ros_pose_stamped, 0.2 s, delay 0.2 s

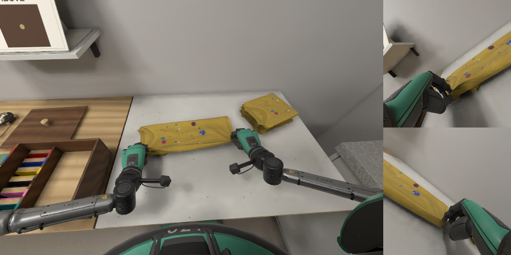R 431 -222 857, 50 5 -86, 86 7 50, 0, tips 16 46 121, 22 58 125, 4 56 124, -12 52 122, -28 54 109. L 394 151 858, 49 4 -87, -87 -8 -49, 0, tips 18 -44 122, 24 -59 126, 4 -59 126, -12 -52 122, -28 -55 109. Base. Head -5 48. Camera 101 -7 1373, 63 -6 -78, -9 -100 0
right_pose: {position: {x: 0.4311, y: -0.2220, z: 0.8571}, orientation: {x: 0.654, y: 0.711, z: 0.194, w: 0.173}}
right_gripper: {position: 0.0000}
right_thumb: {thumb_x: 0.0156, thumb_y: 0.0459, thumb_z: 0.1212}
right_index: {index_x: 0.0224, index_y: 0.0576, index_z: 0.1248}
right_middle: {middle_x: 0.0035, middle_y: 0.0556, middle_z: 0.1239}
right_ring: {ring_x: -0.0123, ring_y: 0.0524, ring_z: 0.1216}
right_little: {little_x: -0.0277, little_y: 0.0543, little_z: 0.1093}
left_pose: {position: {x: 0.3943, y: 0.1515, z: 0.8584}, orientation: {x: -0.714, y: 0.653, z: -0.172, w: 0.186}}
left_gripper: {position: 0.0000}
left_thumb: {thumb_x: 0.0176, thumb_y: -0.0440, thumb_z: 0.1216}
left_index: {index_x: 0.0236, index_y: -0.0588, index_z: 0.1256}
left_middle: {middle_x: 0.0043, middle_y: -0.0586, middle_z: 0.1256}
left_ring: {ring_x: -0.0124, ring_y: -0.0517, ring_z: 0.1219}
left_little: {little_x: -0.0278, little_y: -0.0545, little_z: 0.1093}
base: {forward: 0.0000, left: 0.0000, turn_left: 0.000}
head: {pan: -0.086, tilt: 0.836}

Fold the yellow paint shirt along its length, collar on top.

right_pose: {position: {x: 0.4261, y: -0.2226, z: 0.8548}, orientation: {x: 0.654, y: 0.711, z: 0.194, w: 0.172}}
right_thumb: {thumb_x: 0.0188, thumb_y: 0.0695, thumb_z: 0.1085}
right_index: {index_x: 0.0195, index_y: 0.0405, index_z: 0.1174}
right_middle: {middle_x: 0.0042, middle_y: 0.0488, middle_z: 0.1207}
right_ring: {ring_x: -0.0123, ring_y: 0.0531, ring_z: 0.1217}
right_little: {little_x: -0.0276, little_y: 0.0547, little_z: 0.1093}
left_pose: {position: {x: 0.3889, y: 0.1512, z: 0.8567}, orientation: {x: -0.714, y: 0.653, z: -0.171, w: 0.185}}
left_thumb: {thumb_x: 0.0195, thumb_y: -0.0694, thumb_z: 0.1076}
left_index: {index_x: 0.0202, index_y: -0.0395, index_z: 0.1173}
left_middle: {middle_x: 0.0046, middle_y: -0.0484, middle_z: 0.1207}
left_little: {little_x: -0.0278, little_y: -0.0547, little_z: 0.1093}
